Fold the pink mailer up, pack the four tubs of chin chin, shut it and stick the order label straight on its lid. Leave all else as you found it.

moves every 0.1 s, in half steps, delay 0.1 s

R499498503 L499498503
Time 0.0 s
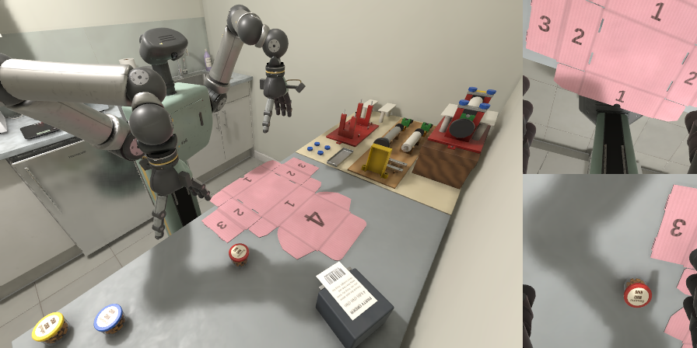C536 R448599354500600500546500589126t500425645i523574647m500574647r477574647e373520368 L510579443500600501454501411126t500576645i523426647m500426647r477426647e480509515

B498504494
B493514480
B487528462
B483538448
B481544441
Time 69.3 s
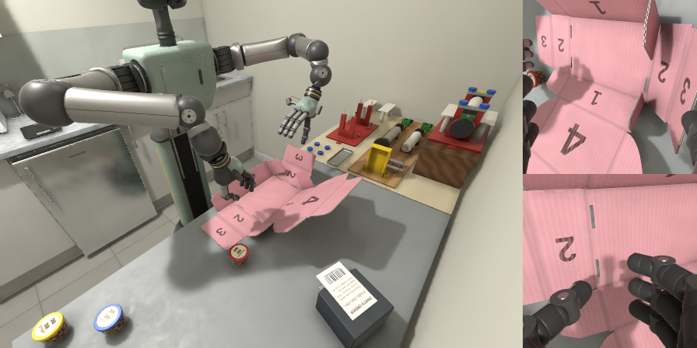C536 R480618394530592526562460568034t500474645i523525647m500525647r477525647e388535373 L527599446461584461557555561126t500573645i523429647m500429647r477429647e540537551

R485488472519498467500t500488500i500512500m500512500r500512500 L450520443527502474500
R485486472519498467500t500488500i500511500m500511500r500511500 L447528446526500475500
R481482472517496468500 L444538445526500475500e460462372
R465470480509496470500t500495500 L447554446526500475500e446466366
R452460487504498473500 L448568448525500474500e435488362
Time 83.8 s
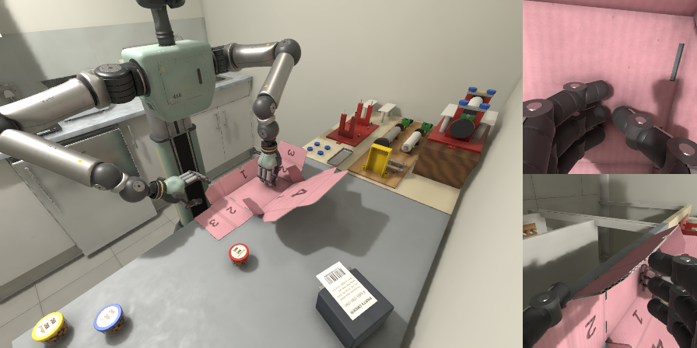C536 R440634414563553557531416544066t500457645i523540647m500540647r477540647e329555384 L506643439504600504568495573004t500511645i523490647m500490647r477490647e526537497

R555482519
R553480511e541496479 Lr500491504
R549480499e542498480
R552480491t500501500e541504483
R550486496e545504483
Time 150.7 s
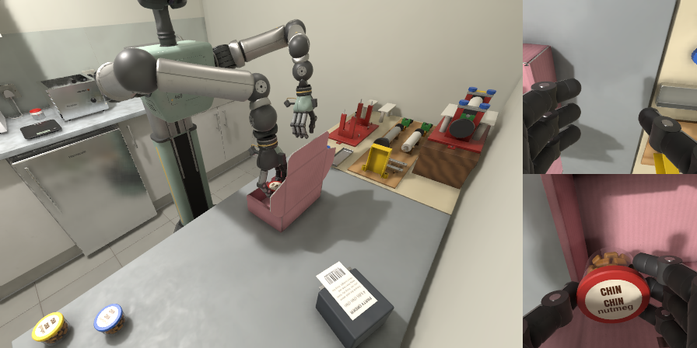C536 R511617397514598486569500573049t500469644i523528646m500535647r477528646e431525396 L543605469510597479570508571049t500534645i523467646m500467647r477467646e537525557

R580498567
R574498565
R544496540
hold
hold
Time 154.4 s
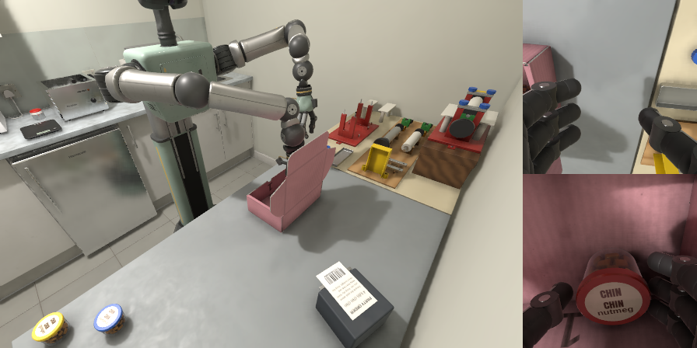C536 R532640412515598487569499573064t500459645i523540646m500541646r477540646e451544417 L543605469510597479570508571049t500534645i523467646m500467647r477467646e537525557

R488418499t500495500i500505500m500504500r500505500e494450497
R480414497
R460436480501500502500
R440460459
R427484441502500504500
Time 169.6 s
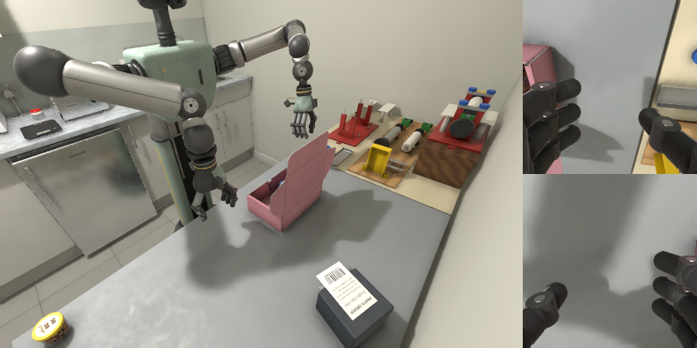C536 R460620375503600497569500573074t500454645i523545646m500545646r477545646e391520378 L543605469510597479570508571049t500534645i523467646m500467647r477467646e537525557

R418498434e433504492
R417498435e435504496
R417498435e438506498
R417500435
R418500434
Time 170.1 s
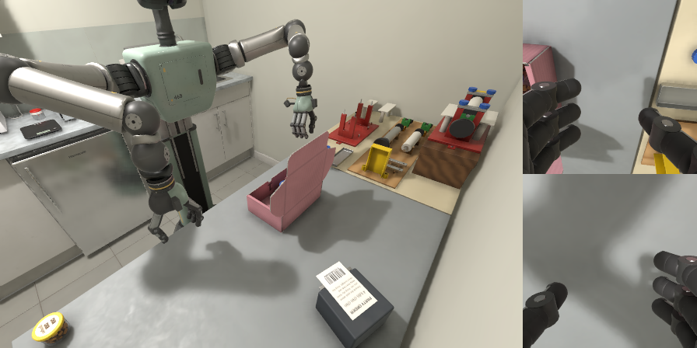C536 R438620356503600497569500573074t500454645i523545646m500545646r477545646e369522375 L543605469510597479570508571049t500534645i523467646m500467647r477467646e537525557

R418498434
R419498436
R417498435e456526503
R417498435e463522503
R417500435
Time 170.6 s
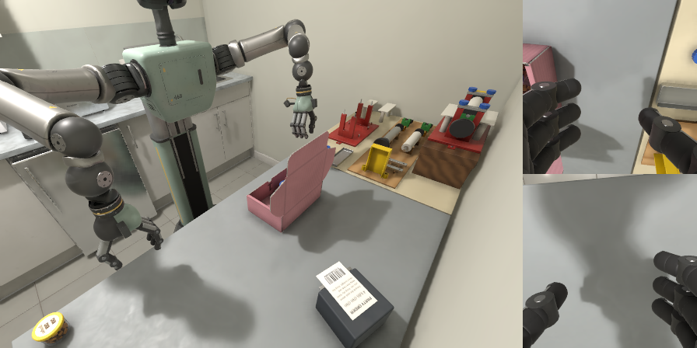C536 R415620338503600498569500573074t500454645i523545646m500545646r477545646e353528376 L543605469510597479570508571049t500534645i523467646m500467647r477467646e537525557

R418498434
R419498436
R418498434
R418498434
R419498436
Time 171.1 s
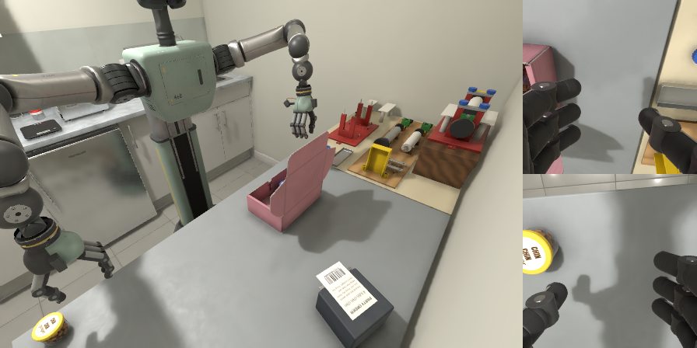C536 R392620319503600497569500573074t500454645i523545646m500545646r477545646e346532378 L543605469510597479570508571049t500534645i523467646m500467647r477467646e537525557

R418498437
R424498440
R455496465
R486496491
R499496503
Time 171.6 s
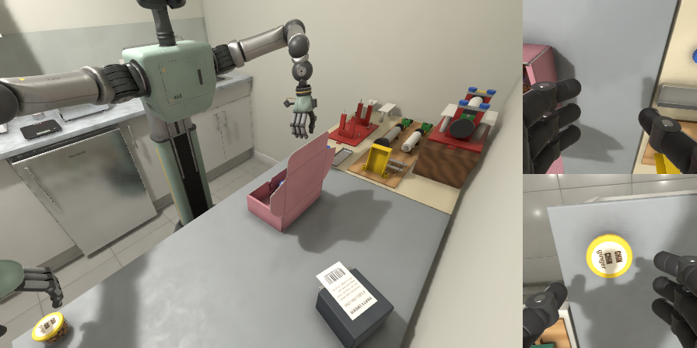C536 R375620304503600497569500573074t500454645i523545646m500545646r477545646e350533376 L542605469510597479570508571049t500534645i523467646m500467647r477467646e537525557

hold
hold
hold
R502498504
R503498505
hold
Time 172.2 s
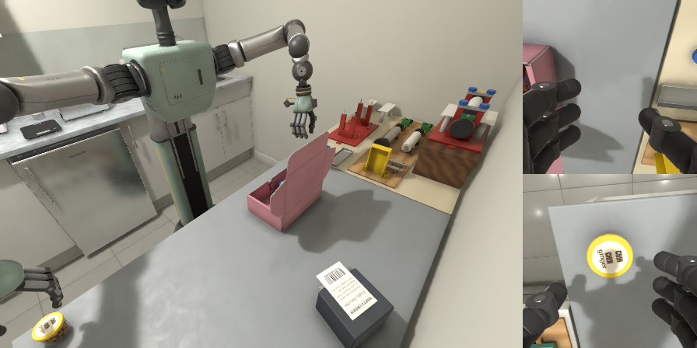C536 R375620305503600497569500573074t500454645i523545646m500545646r477545646e350533376 L542605469510597479570508571049t500534645i523467646m500467647r477467646e537525557

hold
R500498504
hold
R500514504t500501500i500499500m500499500r500499500
R498548505e505534493
R497568504501500502500t500503500i500496500m500497500r500497500e507544492
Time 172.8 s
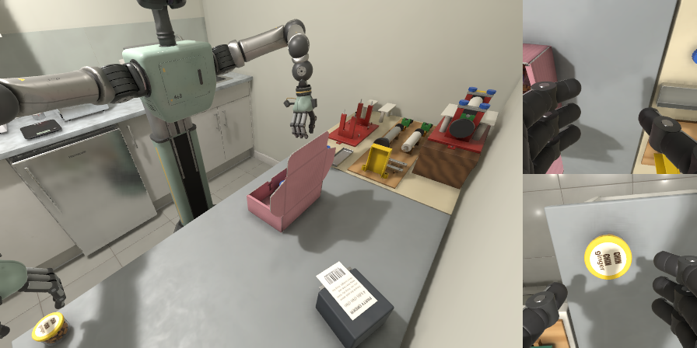C536 R376623305503600497569500573073t500454645i523545646m500545646r477544646e350534376 L543605469510597479570508571049t500534645i523467646m500467647r477467646e537525557

R496562502i500498500m500499500r500499500
R501548502t500506499i500497500m500497500r500497500
R500538504t500502500
R498528505t500504500i500496500m500495500r500495500
R500514504t500506500i500493500m500492500r500493500
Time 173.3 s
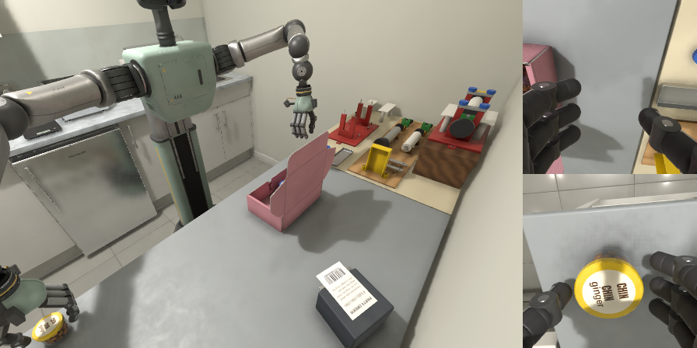C536 R375639305502600498569500573066t500458645i523541646m500542646r477541646e351542374 L543605469510597479570508571049t500534645i523467646m500467647r477467646e537525557

Rt500509500i500490500m500490500r500490500
R501498502i500493500m500493500r500493500
R499498503t500504500i500498500m500499500r500498500
Rt500507499i500498500m500497500r500498500
Rt500510498i500496500m500495499r500496499
Rm500494499
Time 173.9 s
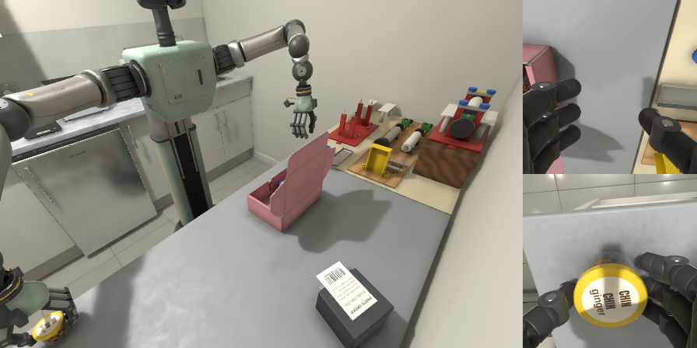C536 R375640305502600498569500573051t500465645i523533646m500534646r477533646e352543374 L543605469510597479570508571049t500534645i523467646m500467647r477467646e537525557

Rt500510498i500495499m500490498r500495499
Rm500489499r500496500
Ri500497500m500488499
R500482504m500487498r500497500
R500454504t500509499i500497500r500497500
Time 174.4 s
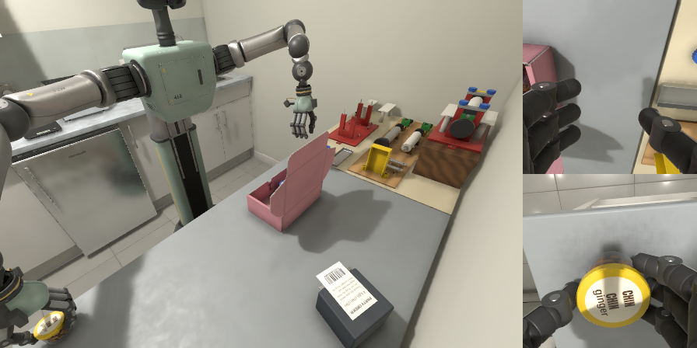C536 R375640305502600498569500573049t500469644i523527646m500535647r477528646e352543374 L543605469510597479570508571049t500534645i523467646m500467647r477467646e537525557

R501430502m500487498
R501418502497502499500
R507422510
R521434523500500500500
R542452537
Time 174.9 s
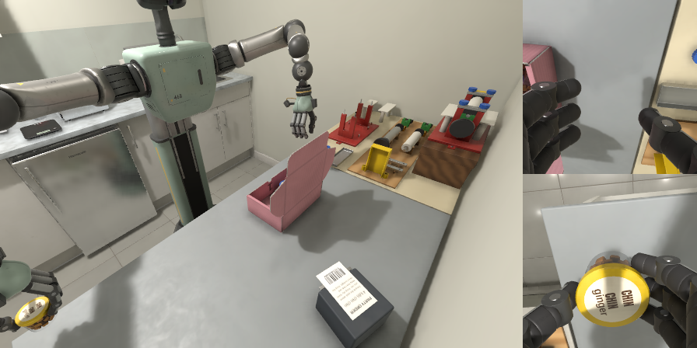C536 R376622306503600496569501572049t500468645i523527646m500534647r477527646e348537376 L542605469510597479570508571049t500534645i523467646m500467647r477467646e537525557

R564476554
R575492567
R579496569
R580498567
R581498568
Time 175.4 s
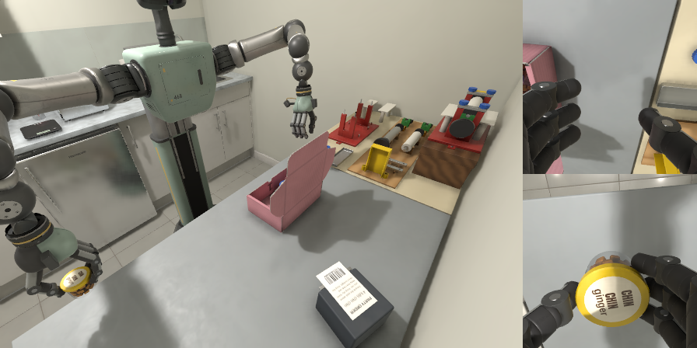C536 R395617321502600496569501572049t500468645i523526646m500534647r477527646e344535377 L543605469510597479570508571049t500534645i523467646m500467647r477467646e537525557

R581498568e530480493
R581498568e535476493
R581496568e543482491
R579498569
R580498567
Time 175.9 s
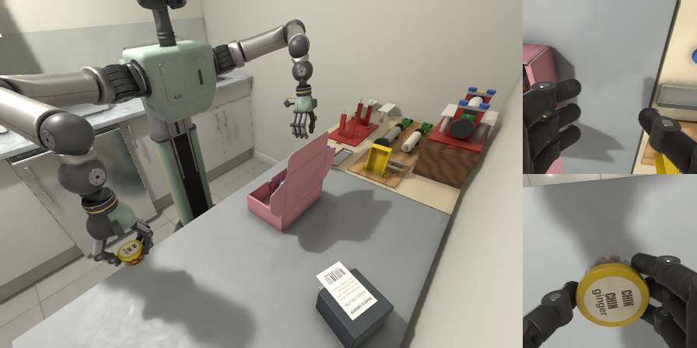C536 R418617340502600496569501572049t500468645i523526646m500534647r477527646e351532376 L543605469510597479570508571049t500534645i523467646m500467647r477467646e537525557

R580498567e560474494
R580498567e563470496
R578496568e566480497
R578496568e569488498
R579498565e574492500
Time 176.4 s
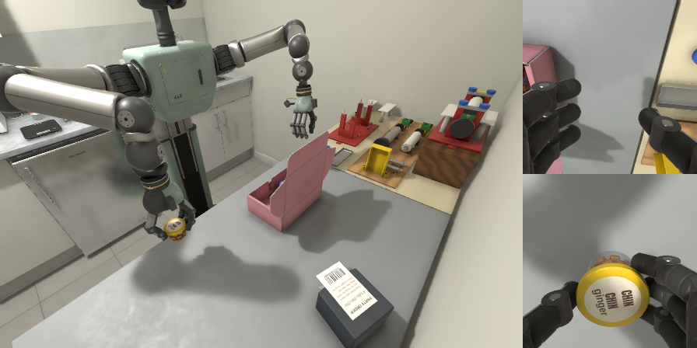C536 R440617358503600497569501572049t500468645i523526646m500534647r477527646e367526374 L543605469510597479570508571049t500534645i523467646m500467647r477467646e537525557

R579498565e579492504
R579498565e581492508
R578498568e582494511
R580498567e585496516
R580498567e587490524
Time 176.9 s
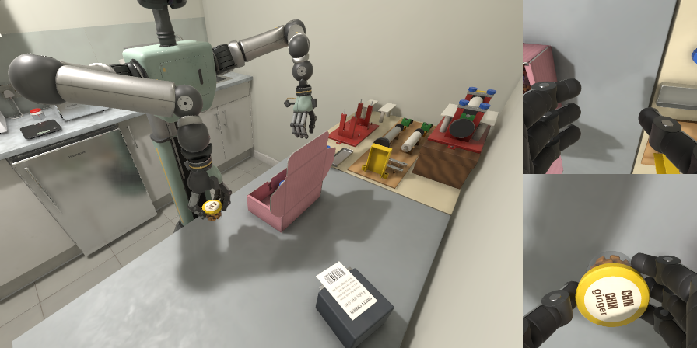C536 R463617376503600497569501572049t500468645i523526646m500534647r477527646e388524376 L543605469510597479570508571049t500534645i523467646m500467647r477467646e537525557

R579498565e587480533
R577496566e586486536
R577496566e585500537
R579498565e582506541
R579500565e583508547
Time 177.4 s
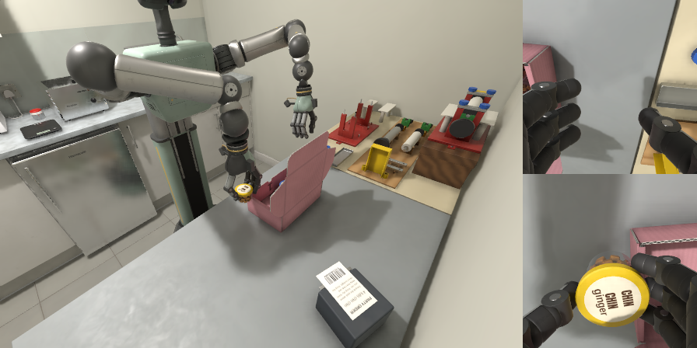C536 R485617394503600497569500572049t500468645i523526646m500534647r477527646e411521385 L543605469510597479570508571049t500534645i523467646m500467647r477467646e537525557

R579498565e581510552
R577498566e577512557
R561498552e560510550
R529498525
hold
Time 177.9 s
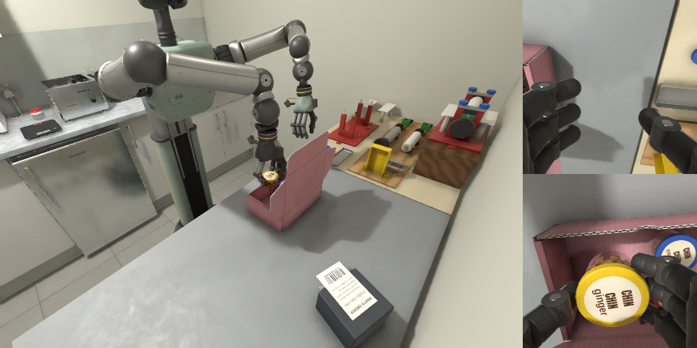C536 R505617410502600497569500572049t500468645i523527646m500534647r477527646e432523399 L543605469510597479570508571049t500534645i523467646m500467647r477467646e537525557

R494498497
hold
hold
hold
hold
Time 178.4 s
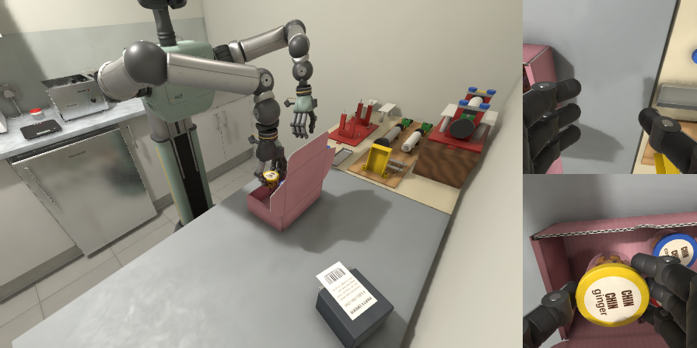C536 R505617410503600497569500572049t500468645i523526646m500534647r477527646e433523399 L543605469510597479570508571049t500534645i523467646m500467647r477467646e537525557

R495496498
hold
hold
hold
R501534497
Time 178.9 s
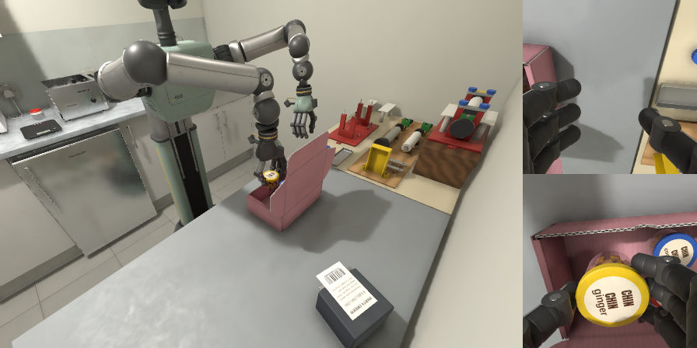C536 R505617410503600497569500572049t500468645i523526646m500534647r477527646e433523399 L543605469510597479570508571049t500534645i523467646m500467647r477467646e537525557

R503568494
R501576493502500499500
R499562494
R497550499
R496540502
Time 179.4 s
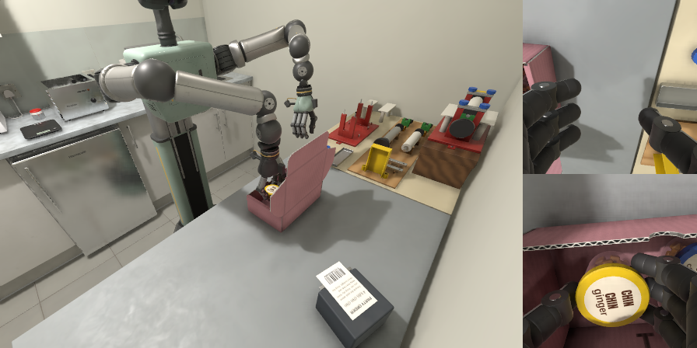C536 R506633408503600498569499572049t500468645i523526646m500534647r477527646e435532398 L543605469510597479570508571049t500534645i523467646m500467647r477467646e537525557

R496530502
R496522500t500508499i500499500m500491499
Rt500503500m500497500r500499500
R497500499t500499500i500501500m500501500r500501500
hold
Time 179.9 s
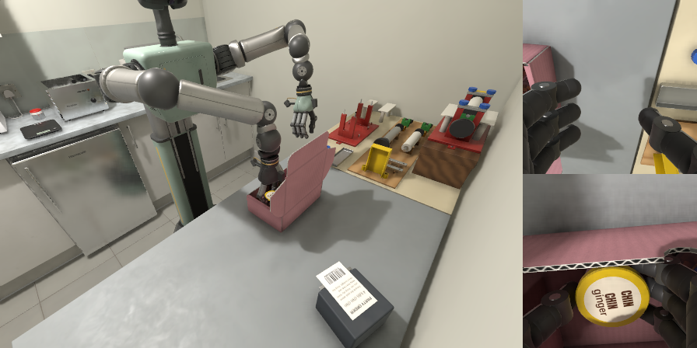C536 R506639408503600498569499572051t500467645i523527646m500535647r477527646e436537398 L543605469510597479570508571049t500534645i523467646m500467647r477467646e537525557

Rt500499500i500502500m500501500r500501500
Rt500499500m500501500r500502500
Rt500497500i500503500m500503500r500504500
Rt500493500i500509500m500506500r500509500
Rt500492499i500511500m500508499r500511500
Rt500494500m500506500
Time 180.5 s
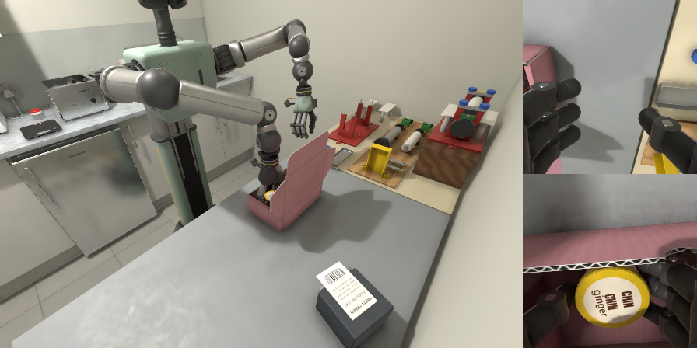C536 R506640408503600498569499572059t500463645i523533646m500539647r477533646e436537398 L543605469510597479570508571049t500534645i523467646m500467647r477467646e537525557

hold
Ri500503500
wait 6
R496500500
hold
R496498500
Rm500499500
Rm500498500
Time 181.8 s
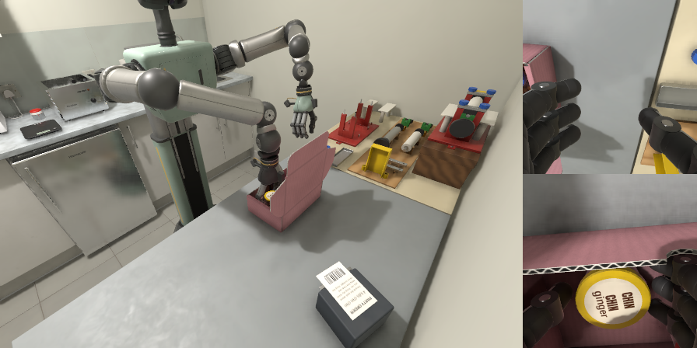C536 R506640408503600498569499572068t500458645i523540646m500544647r477540646e436537398 L543605469510597479570508571049t500534645i523467646m500467647r477467646e537525557

R497494499m500497500
R497472499e500480504
R497446499t500498500i500502501m500500499r500502501
R495424498t500495500i500505501m500503500r500505501
R487416496499498498500t500502500i500498500m500498500r500498500
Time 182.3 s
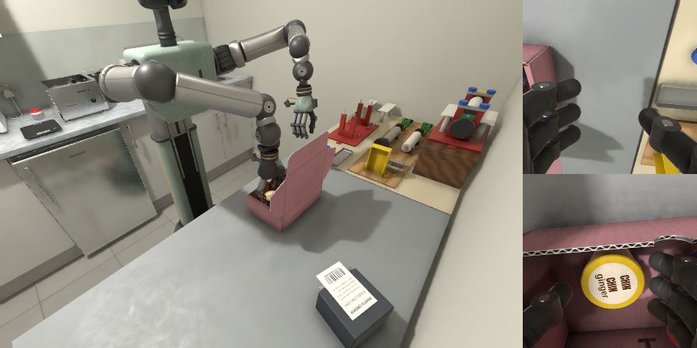C536 R506632408503600498569499572067t500458645i523542647m500542647r477541647e435533398 L543605469510597479570508571049t500534645i523467646m500467647r477467646e537525557

R464428492498498496500t500505500i500495500m500495500r500495500
R439444487497500495500t500505500i500492500m500493500r500492500
R418462482497500490500t500505500i500495500r500495500e417468449
R405474482496498488500t500505500i500495500m500495500r500495500
R399478483496500488500t500502500i500499500m500499500r500499500
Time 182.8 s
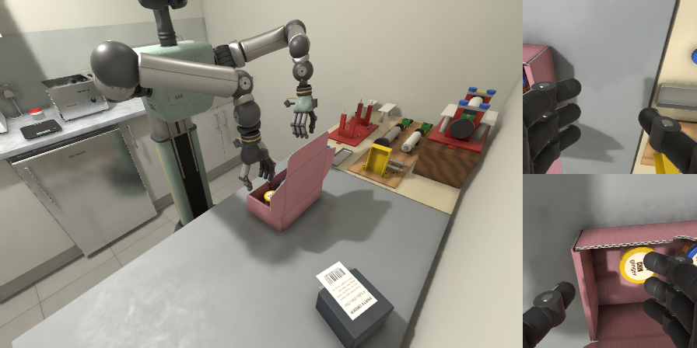C536 R492616405510599495568497573058t500461645i523536647m500537647r477536647e420521390 L543605469510597479570508571049t500534645i523467646m500467647r477467646e537525557

R400478482498500488500t500505499i500497499m500497499r500497499
R402478481498498488500t500502500i500498500m500498500r500498500
R403478483497498490500t500504500i500498500m500498500r500497500
R400478482497500490500t500501500r500499500e382500481
R408480483497500490500
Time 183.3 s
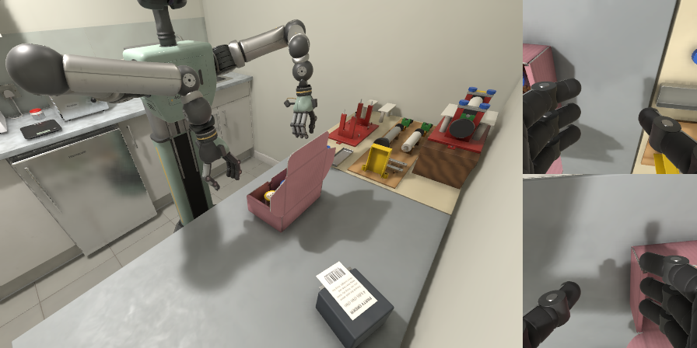C536 R465610399522597492567491574050t500466645i523533647m500534647r477532647e388520377 L543605469510597479570508571049t500534645i523467646m500467647r477467646e537525557

R442488492t500499500r500501500
R479496499499500498500
hold
hold
hold
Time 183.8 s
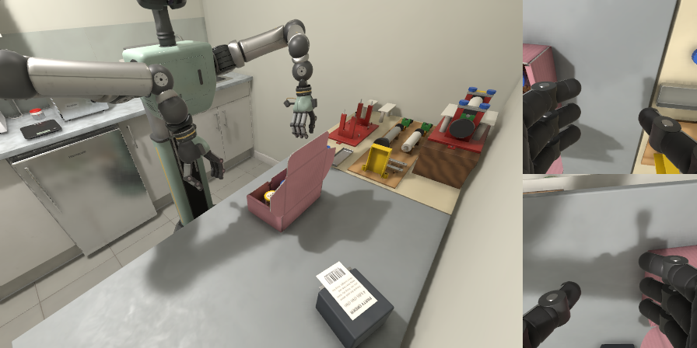C536 R455608398526596491567489574050t500466645i523533647m500533647r477533647e371521376 L543605469510597479570508571049t500534645i523467646m500467647r477467646e537525557

hold
B501498504
B506493515
B512485531
B518478546
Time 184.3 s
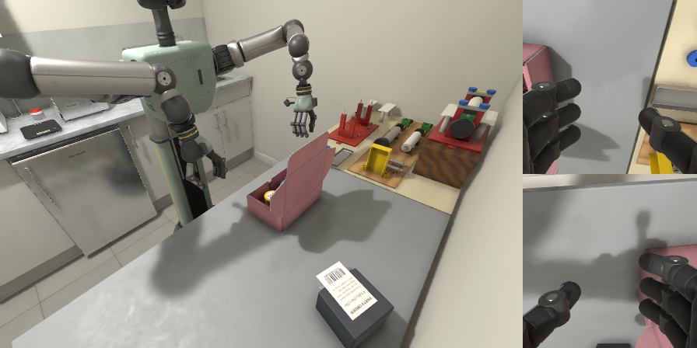C536 R458608397526596491564490576050t500465645i523533647m500533647r477533647e374521374 L544605472510597479568508573049t500534645i523467646m500467647r477467646e536525558

B523473558
B526470565
B527469568
B526471566
B524474560
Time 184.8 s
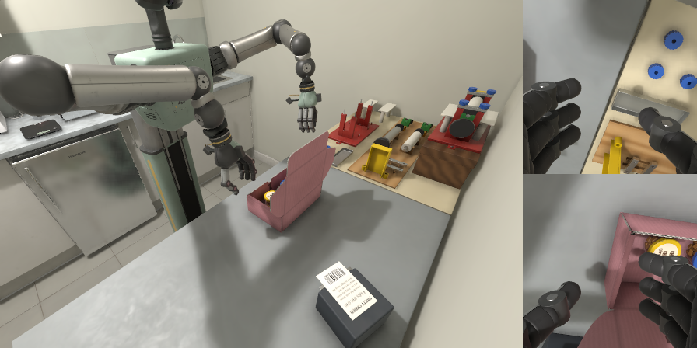C536 R485608392527596498545489589050t500465645i523533647m500533647r477533647e406521352 L550605484515597483549508587049t500534645i523467646m500467647r477467646e523525567

B520478550
B515483538
B508490523
hold
hold
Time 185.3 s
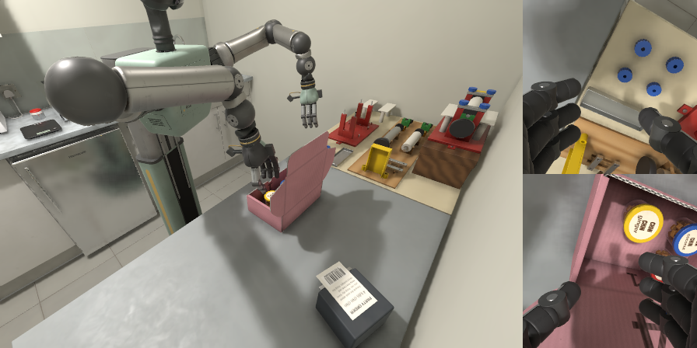C536 R502609394527596502531489594050t500465645i523533647m500533647r477533647e433521341 L553605494517597485536508593049t500534645i523467646m500467647r477467646e513525573

hold
hold
hold
hold
hold
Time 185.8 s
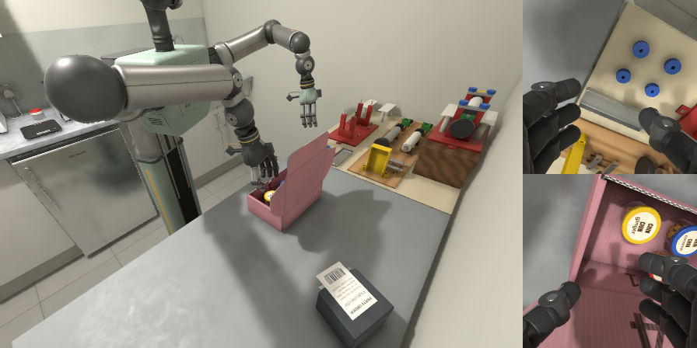C536 R501608394527596502532490594050t500465645i523533647m500533647r477533647e433521341 L553605495517597485536508593049t500534645i523467646m500467647r477467646e513525573

hold
hold
hold
R469508471497508499500t500497500i500503500m500502500r500503500
R438516442494516497500t500494500i500507500m500506500r500506500
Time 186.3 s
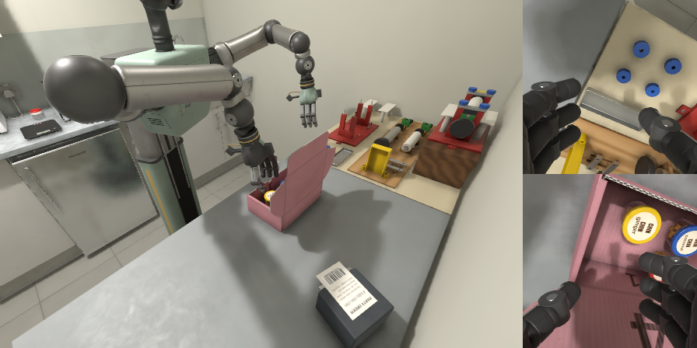C536 R501608394527596501532490594050t500465645i523533647m500533647r477533647e433521341 L553605495517597485536508593049t500534645i523467646m500467647r477467646e513525573

R425518431493520495500t500491500i500510500m500509500r500509500
R423518430494520497500t500490500i500510500m500510500r500510500
R426518432492520497500e416534476
R434518433492520497500e417536484
R444516432492520497500e422542489
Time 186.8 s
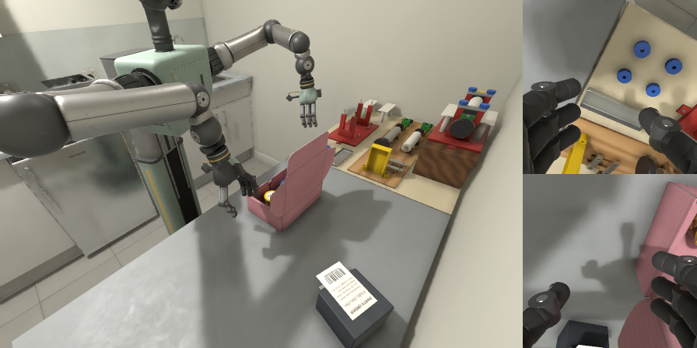C536 R481614374530595490549494587071t500455645i523544647m500544647r477544647e411530333 L553605494517597485536508593049t500534645i523467646m500467647r477467646e513525573

R458514427492518497500e432544495
R478512423493514499500e444538496
R496510419496508500500e453532500
R516506415497506499500e471520501
R532502414e492506502
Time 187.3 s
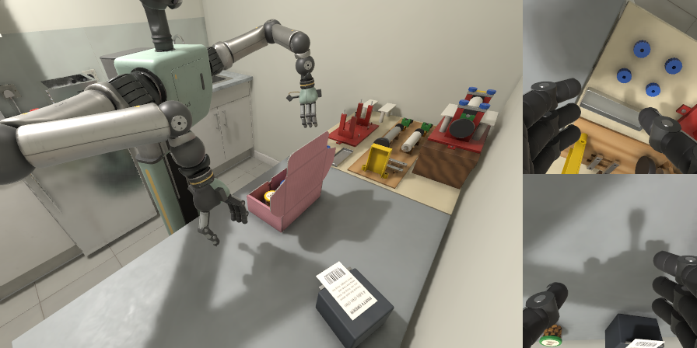C536 R475618352529594481560497580073t500454645i523545647m500545647r477545647e392541331 L553605494517597485536508593049t500534645i523467646m500467647r477467646e513525573

R540502412497504499500
R542500413496504497500
R542500413496504497500
R542500413497504499500
R541502411497504499500
